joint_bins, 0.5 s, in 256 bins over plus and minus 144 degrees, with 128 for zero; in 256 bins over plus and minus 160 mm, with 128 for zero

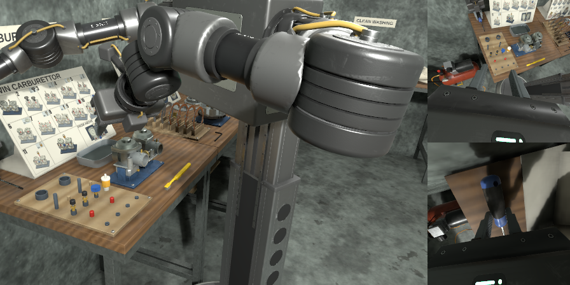R joints 81 22 -130 38 -66 22 -8, 597 -444 878, -15 -15 -98, -85 -49 21, 29. L joints 91 46 -84 132 -46 7 91, 409 72 1174, 0 -74 -67, -100 0 0, 48. Torso joints 852. Base. Camera 657 687 1428, -58 -71 -40, -79 61 6

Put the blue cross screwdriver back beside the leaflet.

127 127 127 126 129 129 128 0 129 127 127 127 126 128 128 110 128 128 128 128
